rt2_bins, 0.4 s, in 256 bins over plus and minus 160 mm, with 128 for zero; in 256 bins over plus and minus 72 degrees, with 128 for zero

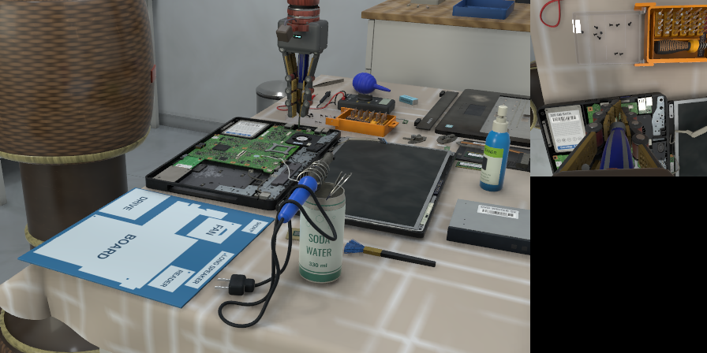R 520 -133 63, -1 0 -100, 88 -47 -1, 11. Base. Camera 416 -1443 457, 2 92 -39, 100 -2 1

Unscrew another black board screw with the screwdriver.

0 127 128 128 128 128 213 252 128 128 128
